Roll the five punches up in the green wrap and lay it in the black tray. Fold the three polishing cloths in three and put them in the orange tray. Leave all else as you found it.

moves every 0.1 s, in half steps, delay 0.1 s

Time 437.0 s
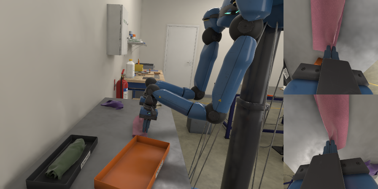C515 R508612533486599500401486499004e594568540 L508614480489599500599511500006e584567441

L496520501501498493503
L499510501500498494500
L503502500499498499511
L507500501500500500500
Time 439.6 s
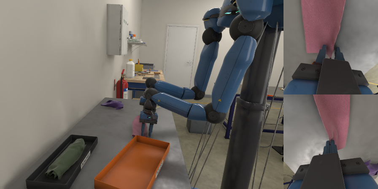C515 R508612533486599500401486499004e594568540 L510619480493600500600507502025e583567441

L497506500500500500495
L496506499
L497508500501500499495
L496508499
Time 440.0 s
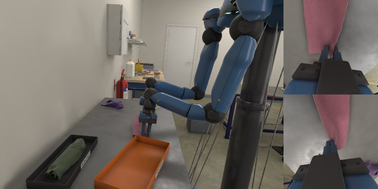C515 R508612533486599500401486499004e594568540 L509619480493600500600507502017e582567441

L496506499500500497495
hold
L497508500500500500497
L496508499
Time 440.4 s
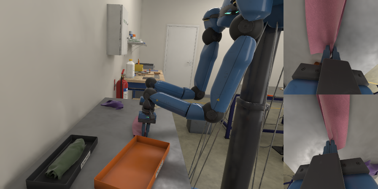C515 R508612533486599500401486499004e594568540 L508619480494600500600506502008e581567442

L497506497500500500497
L496506499
L496506499
L496506499
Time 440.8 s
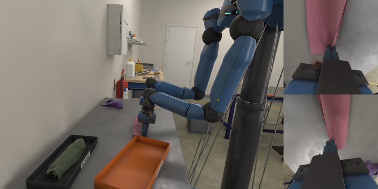C515 R508612533486599500401486499004e594568540 L507619480493600500600507502006e581567442

L496508499
L496506499501500499490
L499506499
hold
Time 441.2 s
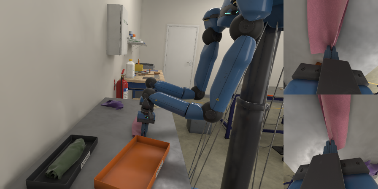C515 R508612533486599500401486499004e594568540 L507619480493600500600507502005e580567442

L500508500
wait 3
R496496501500502500500 L497498500499502501500
R492492500 L493488499499504504500
R489486500500504503500 L489470500500504506500
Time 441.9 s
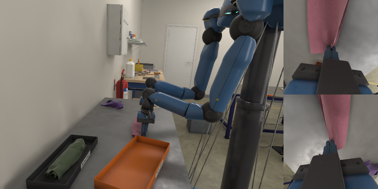C515 R508612533486599500401486499004e594568540 L507619480493600500600507502005e580567442

R486482500500504503500 L486456500500504508500
R486476500499504504500 L483448500499506513500
R486472500500506506500 L482448502499506513500
R486464497502506510500 L477448500500506514500
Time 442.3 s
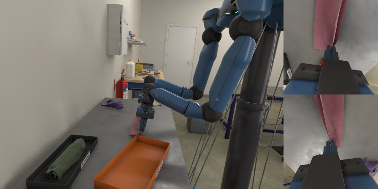C515 R504608533484599500401484503004e591567540 L503609480485599500599515497005e580567443

R484456496500506514500 L474448498500508517500
R486450492500506517500 L474448495500508517500
R490446487502508516500 L474450489502506516500
R495448482502510513500 L477452483502508513500
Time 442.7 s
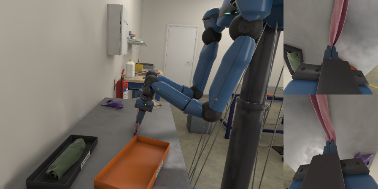C515 R501598532474596502404473507004e591567539 L497598480473596502596527492005e579566442

R497452477500510511500 L480454478502510510500
R500462477500510508500 L484462479502510507500
R502472480500508506500 L488472480500508506500
R503486489 L494484489
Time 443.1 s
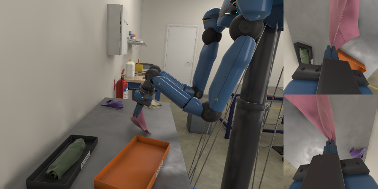C515 R501588527467594505407466514004e591567538 L493588475467594505593533486005e578566442

R501496496
hold
hold
hold
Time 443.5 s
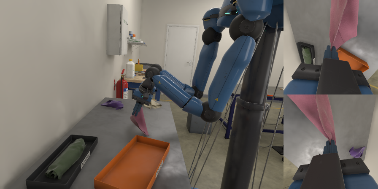C515 R501587526466594505407466515004e591567538 L493587474466594505593534485005e578566442

hold
hold
hold
hold
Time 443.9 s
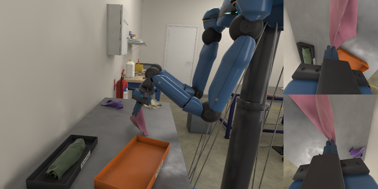C515 R501587526466594505407466514004e591567538 L493587474466594505593534485005e578566442

hold
hold
hold
hold
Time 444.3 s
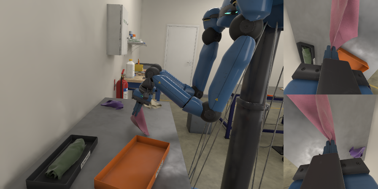C515 R501587526466594505407466514004e591567538 L493587475466594505593534485005e578566442

hold
hold
hold
hold
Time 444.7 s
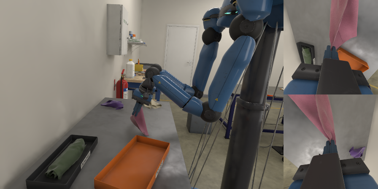C515 R501587526466594505407466514004e591567538 L493587474466594505593534485005e578566442

hold
hold
hold
hold
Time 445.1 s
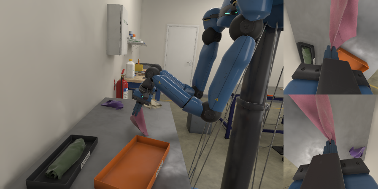C515 R501587526466594505407466514004e591567538 L493587474466594505593534485005e578566442

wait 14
R499504501 L500504503
R497512506 L499510507
R496520510 L496518510499498499500
R493524513500498500500 L496524513
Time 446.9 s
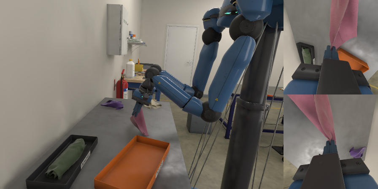C515 R500588527466594505407466514004e591567538 L493588475466594505593534485005e578566442

R493530516 L496528516500498497500
R493532519 L496530516
R496532516 L499528516500500497500
R497530514 L500526514500500497500
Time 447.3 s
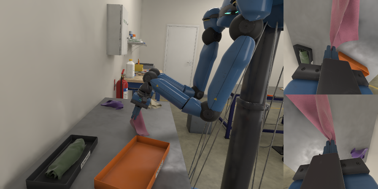C515 R499596531467594505407466514004e593568539 L492595479468595504594532487005e578566443

R502528513500498500500 L502526513499500496500
R504524510 L503524511499500496500
R507524510 L504522510500500494500
R510522510 L504522510500500494500
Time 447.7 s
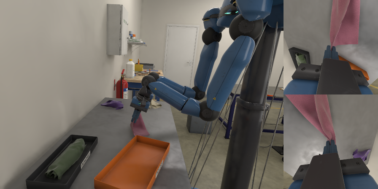C515 R499601533467594504407467513004e595568540 L492600481471596503595529486005e577566444

R513522510 L503522508500500494500
R513520507 L506520508500500494500
R514520508 L511520508498500493500
R517522508 L516520507498498493500
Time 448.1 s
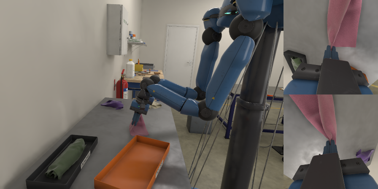C515 R502607535467594504407466513004e600568540 L493606483476597503596524486005e576565445

R520522508500498497500 L521520507500498492500
R520520505 L526520505500498492500
R517516505500500497500 L523516505500498494500
R511510503500500497500 L517510502
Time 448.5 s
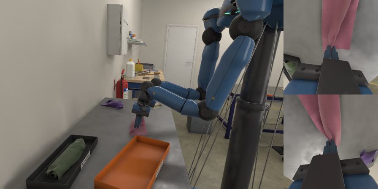C515 R506612536468595504406468512004e604569541 L498610485482598502598518488005e577566444

R507506501 L508504500500500497500
R503502500
hold
hold
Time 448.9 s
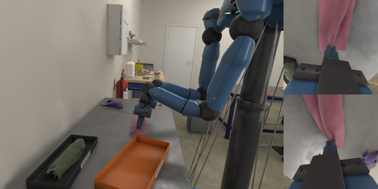C515 R507613537469595504406469512004e604569541 L500611485483599502598517488005e578566444

hold
hold
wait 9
R501502501499496496500 L507506501500496497500
R501506501498492493500 L513510504500492494500
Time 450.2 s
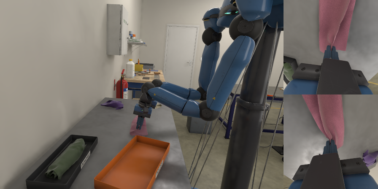C515 R507612537469595504406469512004e604569541 L499611485483599502598517488005e577566444

R503508503498490490500 L517514505498488493500
R503508503498490490500 L518518504498486490500
R504508504500492492500 L516518504500488492500
R504508504500494494500 L513514504501490493500
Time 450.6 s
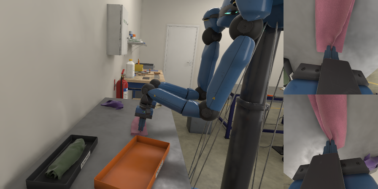C515 R508614537475597501403475505004e601568541 L503614486489599500599511496005e577566445

R503506503500494494500 L510510504500490494500
R503504503 L507508501500492497510
R501502501 L506504500501496499504
L506502500500500500512
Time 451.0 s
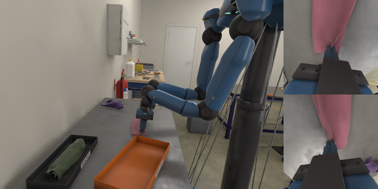C515 R508616538479598500402479501004e600568541 L505617486493600500600507504005e577566445

L507500501500500500500
L510500501499500499513
L511498500
L511498500500500500509
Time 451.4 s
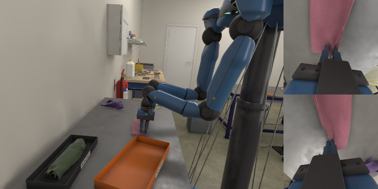C515 R508616538479598500402479501004e600568541 L507617487493600499600507504025e578566445

L511500500
L508502500501500499500
L506500503
L501500504
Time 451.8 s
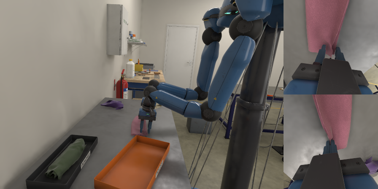C515 R508616538479598500402479501004e600568541 L509617487493600500600507504034e580566444

hold
L501500501
hold
hold
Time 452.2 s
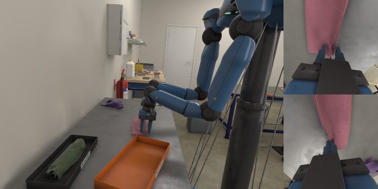C515 R508616538479598500402479501004e600568541 L509618487494600500600506504034e580566444

L500496503
L499492507
L499490510
L500492511
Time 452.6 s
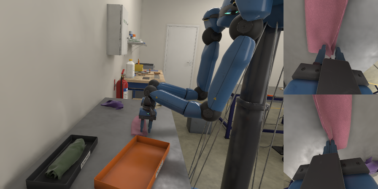C515 R508616538479598500402479501004e600568541 L509616488494600500600506504034e579566445

L502496516
L503502517
L502506516
L500508514
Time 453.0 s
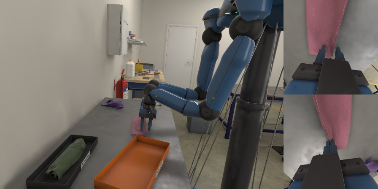C515 R508616538479598500402479501004e600568541 L509616491494600500600506504034e578566446

L499512510
L500514506
L501510501
hold
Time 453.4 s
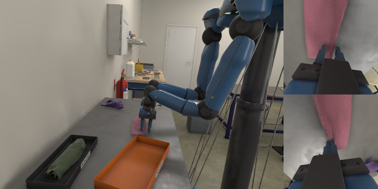C515 R508616538479598500402479501004e600568541 L509619493494600500600506504034e578566447

hold
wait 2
L500500500
L500502500
L500506500
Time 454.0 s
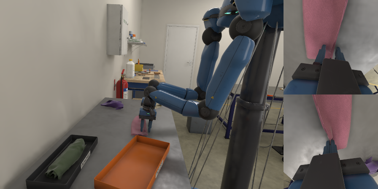C515 R508616538479598500402479501004e600568541 L509619493494600500600506504034e578566447

L500506500
L500508500
hold
L499508499500500500496
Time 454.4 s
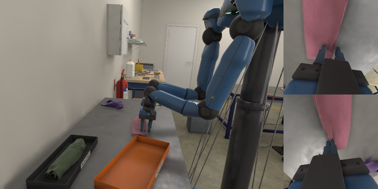C515 R509616538479598500402479501004e600568541 L509619493494600500600506504034e578566447

hold
L496506499500500500492
L493506499
L494506500499500499495
L496506499
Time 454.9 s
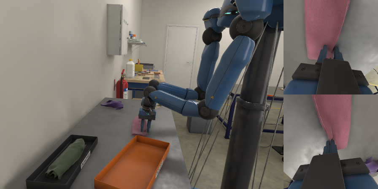C515 R509616538479598500402479501004e600568541 L509619493493600500600506504026e577565447

L496508499500500500496
L496506499
L496506499500500500495
L494506497
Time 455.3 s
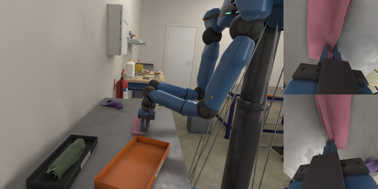C515 R509616538479598500402479501004e600568541 L507619493493600500600507504014e576565448

L494506497499500499496
L496508499
L496506499499500499495
L496506499500500500495
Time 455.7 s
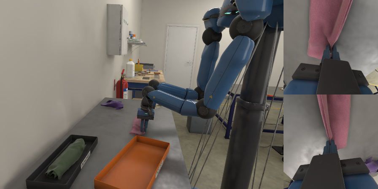C515 R509616538479598500402479501004e600568541 L506619493493600499600507504011e576565448

L497508497
hold
hold
hold
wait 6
